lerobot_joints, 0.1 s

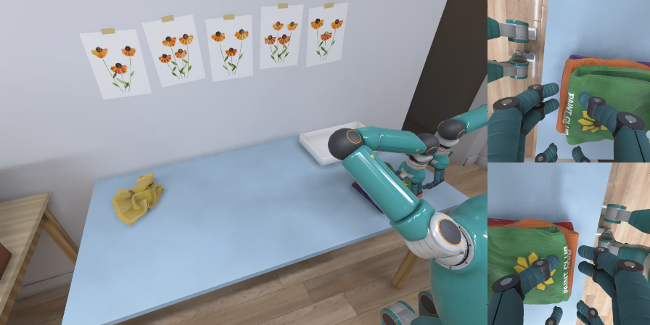R joints 133 62 -72 129 112 -87 -91, 358 -66 130, 1 6 -100, -99 -15 -2, 24, tips 0 -21 145, 12 20 146, -12 20 146. L joints 150 59 -89 133 -68 73 109, 345 44 125, 9 -6 -99, 99 13 8, 24, tips 0 21 146, 12 -21 146, -12 -20 146. Torso joints 323. Base. Camera -162 796 843, 77 -21 -60, -31 -95 -6
{"right_j1.pos": 133.0, "right_j2.pos": 61.8, "right_j3.pos": -71.9, "right_j4.pos": 129.2, "right_j5.pos": 111.6, "right_j6.pos": -86.6, "right_j7.pos": -90.8, "right_grip.pos": 19, "right_thumb_x.pos": 0.0, "right_thumb_y.pos": -21.2, "right_thumb_z.pos": 145.4, "right_index_x.pos": 11.5, "right_index_y.pos": 19.9, "right_index_z.pos": 146.4, "right_middle_x.pos": -11.5, "right_middle_y.pos": 19.7, "right_middle_z.pos": 146.4, "left_j1.pos": 149.9, "left_j2.pos": 59.3, "left_j3.pos": -89.1, "left_j4.pos": 132.8, "left_j5.pos": -68.4, "left_j6.pos": 73.1, "left_j7.pos": 109.0, "left_grip.pos": 19, "left_thumb_x.pos": 0.0, "left_thumb_y.pos": 21.1, "left_thumb_z.pos": 145.6, "left_index_x.pos": 11.5, "left_index_y.pos": -20.6, "left_index_z.pos": 146.3, "left_middle_x.pos": -11.5, "left_middle_y.pos": -20.0, "left_middle_z.pos": 146.5, "t1.pos": 323.3, "forward.pos": 0.0, "left.pos": 0.0, "turn_left.pos": 0.0}

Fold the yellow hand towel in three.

{"right_j1.pos": 135.6, "right_j2.pos": 63.1, "right_j3.pos": -70.1, "right_j4.pos": 126.3, "right_j5.pos": 115.7, "right_j6.pos": -89.5, "right_j7.pos": -93.4, "right_grip.pos": 20, "right_thumb_x.pos": 0.0, "right_thumb_y.pos": -21.3, "right_thumb_z.pos": 145.8, "right_index_x.pos": 11.5, "right_index_y.pos": 19.7, "right_index_z.pos": 146.5, "right_middle_x.pos": -11.5, "right_middle_y.pos": 19.4, "right_middle_z.pos": 146.2, "left_j1.pos": 150.6, "left_j2.pos": 62.2, "left_j3.pos": -86.7, "left_j4.pos": 128.3, "left_j5.pos": -61.8, "left_j6.pos": 77.6, "left_j7.pos": 102.0, "left_grip.pos": 19, "left_thumb_x.pos": 0.0, "left_thumb_y.pos": 21.8, "left_thumb_z.pos": 145.2, "left_index_x.pos": 11.5, "left_index_y.pos": -20.5, "left_index_z.pos": 146.2, "left_middle_x.pos": -11.5, "left_middle_y.pos": -20.2, "left_middle_z.pos": 146.4, "t1.pos": 323.0, "forward.pos": 0.0, "left.pos": 0.0, "turn_left.pos": 0.0}
